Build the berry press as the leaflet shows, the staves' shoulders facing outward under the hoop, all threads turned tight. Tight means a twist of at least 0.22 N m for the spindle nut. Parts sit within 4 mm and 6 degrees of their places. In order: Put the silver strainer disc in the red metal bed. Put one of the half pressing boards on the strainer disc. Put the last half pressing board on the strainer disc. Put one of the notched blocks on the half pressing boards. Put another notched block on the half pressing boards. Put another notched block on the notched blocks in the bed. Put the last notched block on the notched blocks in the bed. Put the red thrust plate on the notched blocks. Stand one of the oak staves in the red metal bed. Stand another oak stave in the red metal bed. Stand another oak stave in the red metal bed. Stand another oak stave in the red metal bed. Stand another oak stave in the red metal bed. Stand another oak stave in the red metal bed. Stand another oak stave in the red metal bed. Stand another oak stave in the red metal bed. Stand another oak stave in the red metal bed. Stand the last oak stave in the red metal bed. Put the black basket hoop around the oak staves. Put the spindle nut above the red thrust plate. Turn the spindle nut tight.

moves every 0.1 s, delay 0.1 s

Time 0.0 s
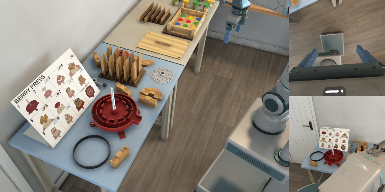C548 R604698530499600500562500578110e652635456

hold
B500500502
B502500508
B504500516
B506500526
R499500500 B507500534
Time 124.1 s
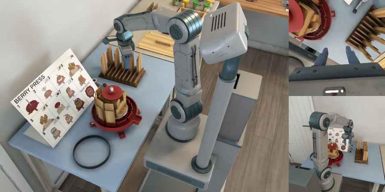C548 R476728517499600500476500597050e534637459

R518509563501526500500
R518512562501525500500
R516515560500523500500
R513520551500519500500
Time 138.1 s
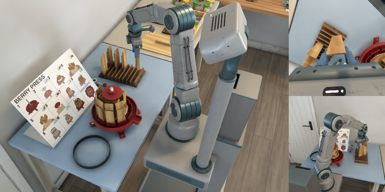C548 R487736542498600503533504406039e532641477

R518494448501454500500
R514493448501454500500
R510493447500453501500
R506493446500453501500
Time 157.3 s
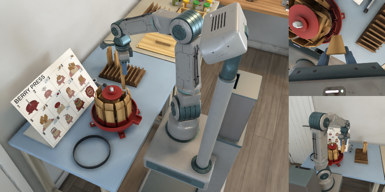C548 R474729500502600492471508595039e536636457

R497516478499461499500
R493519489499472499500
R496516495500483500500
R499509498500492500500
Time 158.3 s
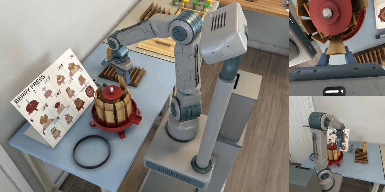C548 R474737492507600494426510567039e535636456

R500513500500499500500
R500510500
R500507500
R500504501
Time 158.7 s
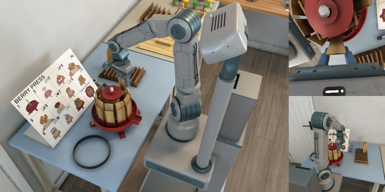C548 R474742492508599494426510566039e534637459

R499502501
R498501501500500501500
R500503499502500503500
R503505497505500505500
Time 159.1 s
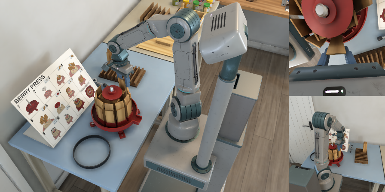C548 R474743493508600493426510566039e534637460

R505509496506500506500
R504511496505500505500
R503513498502500503500
R501511499
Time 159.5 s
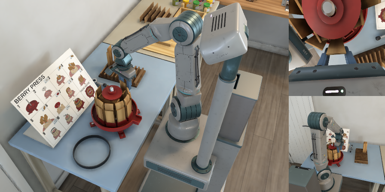C548 R475746491501600500426501567039e536636454

R500507500
hold
hold
R500500499500500500510
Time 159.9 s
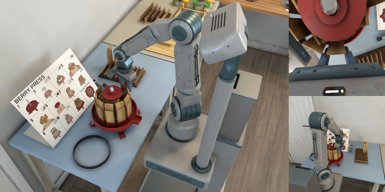C548 R475749491500600500426500567039e535636456

R500500500500500500505
R501499500
R503491504
R506482510500501500500
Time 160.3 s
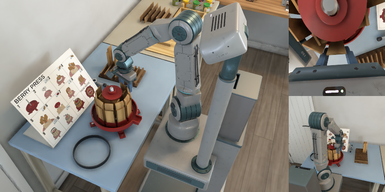C548 R476749491500600500426500567044e535636456

R503479522500505500500
R498483534500511500500
R491489548500517500500
R486493556500522500504e493508549
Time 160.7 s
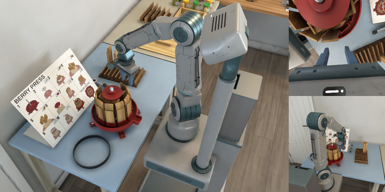C548 R476742499500600500431499572044e536636455

R483496560500526500500e491512555
R482498562500528500500
R482499561500529500500
R481499561501529500503
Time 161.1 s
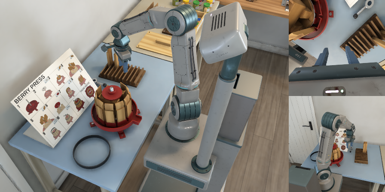C548 R470740522500600500459500591048e532641476

R481499561501529500500
R481500560501529500500
R482501560501528500500
R482501559501526501503
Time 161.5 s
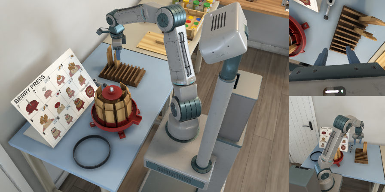C548 R462739547500600500499500600051e524650493

R483503553500522501500
R486505544500517500500
R491508529501511500500
R495509515501505500500
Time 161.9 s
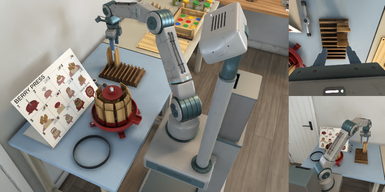C548 R455741569500600499531501595054e514663507

R498506506501502501500
R499503502
hold
hold
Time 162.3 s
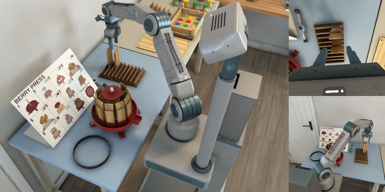C548 R454743573499600500536500593054e512667510

hold
hold
R500509500
R500519500
R499528500
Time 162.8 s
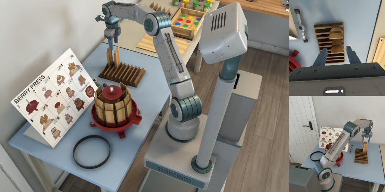C548 R454744573499600501536500593054e512667510

R499529500
R500525500
R501520500
R501512500
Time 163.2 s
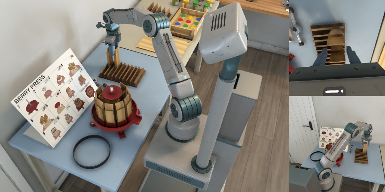C548 R453755573499600500536500593054e511670512

R500506500500500500460
R500502500500500500460
R500500500500500500460
R500500500500500500490
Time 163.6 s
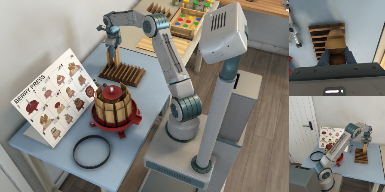C548 R454759573499600500536500593039e511671513

R500498500500500500490
R500489500500500500490
R500477499500501500500
R500464494500505500500
R501456486501509499500
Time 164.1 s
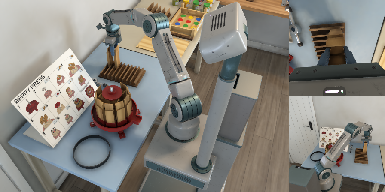C548 R454755573499600500536500593039e511670512

R503459468501516499500e509469471
R505466451501523499500e512463460
R506475441502528499500e512462453
R506481437502531498500
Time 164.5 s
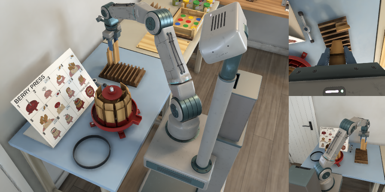C548 R455739561500600502555498584039e515658500

R506486436501532498500
R507487435500533498500
R507489435500533497500
R506490434500532497500
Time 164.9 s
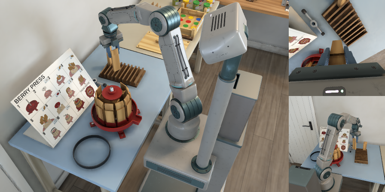C548 R458732536503600503586495552039e519645480

R505493435500531497500
R505496437500529498500
R503505445500525498500
R501514457500520498500
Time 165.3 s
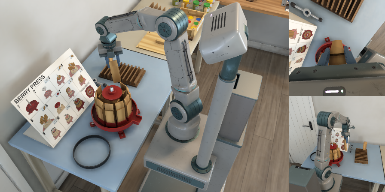C548 R460729509508600501599492511039e525639464

R499519474499513499500
R499518488499507500500
R500511497499503500500
R500504500
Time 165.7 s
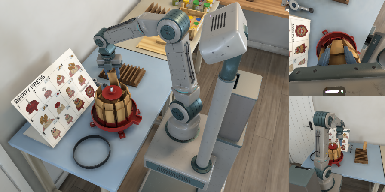C548 R461736497509600499599491490039e525639461

hold
hold
R500506500
R500511500
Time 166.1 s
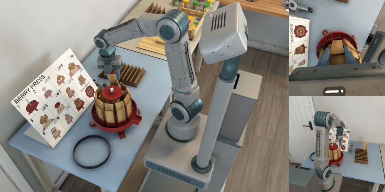C548 R461737497510600499599490489039e524639462

R500513501
R500510501501500500500
R500507500
R499504500
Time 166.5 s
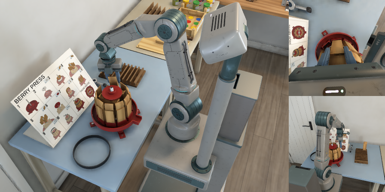C548 R461742497510600499599490489039e523639463

R498502500
R498501500
R501503500500500503500
R505505500501500507500
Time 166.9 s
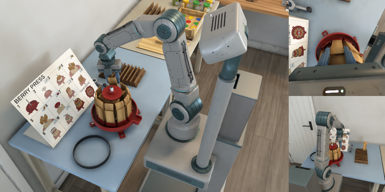C548 R460743497510600500599490489039e522640464

R507509499501500508500
R506511499501500507500
R503513500
R502511500
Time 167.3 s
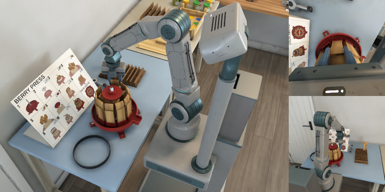C548 R463747497500600501599500489039e526639461

R501507500
hold
hold
R500500500500500500510
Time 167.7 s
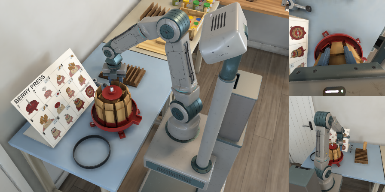C548 R463749497500600501599501489039e525639462

R500500500500500500505
R500498501
R501489506
R500480514500498500500
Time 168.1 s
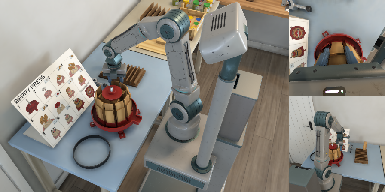C548 R463749497500600501599501489044e525639462

R497479529500491500500
R491484545500483500503
R487490559500475499500e485511535
R484494565500470500500
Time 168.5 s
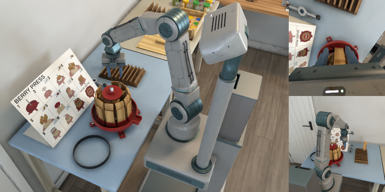C548 R460741510499600501600501505047e525639465

R483497567500467500500
R483498566500465500504
R483499566500464500500
R483499566500464501500
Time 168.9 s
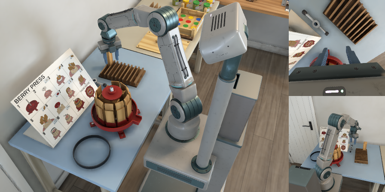C548 R453739537500600500586500550051e517647483

R483500566501464501500
R482501565501466501503
R484502560501471500500
R486505553501477500500
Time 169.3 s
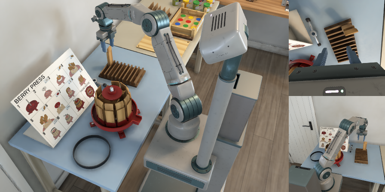C548 R446739564499600500553501585054e510662502

R490508536501485500500
R494510519501492500500
R497506507
R499502502
